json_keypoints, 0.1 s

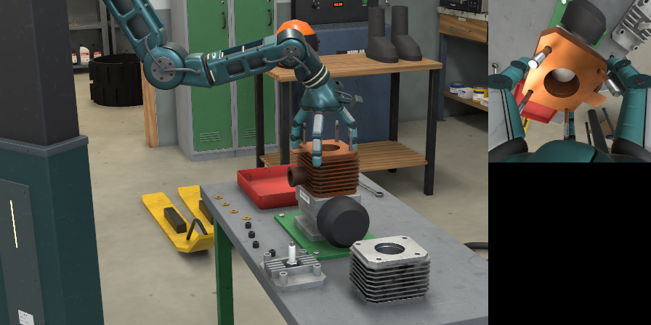R 343 -407 202, 0 0 -100, -77 63 0, 125, tips 0 -72 153, 60 35 153, -61 35 153. Base. Camera -1030 -1163 664, 78 55 -30, 57 -82 -3
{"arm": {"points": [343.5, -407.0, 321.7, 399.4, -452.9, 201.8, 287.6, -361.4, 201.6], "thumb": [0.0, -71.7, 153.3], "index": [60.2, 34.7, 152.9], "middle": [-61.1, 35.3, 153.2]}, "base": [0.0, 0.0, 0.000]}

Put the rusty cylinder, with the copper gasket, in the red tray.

{"arm": {"points": [343.9, -407.4, 323.0, 393.9, -448.5, 203.0, 293.6, -366.4, 203.0], "thumb": [0.0, -25.3, 149.2], "index": [1.7, 0.8, 137.7], "middle": [-1.7, 1.2, 138.7]}}
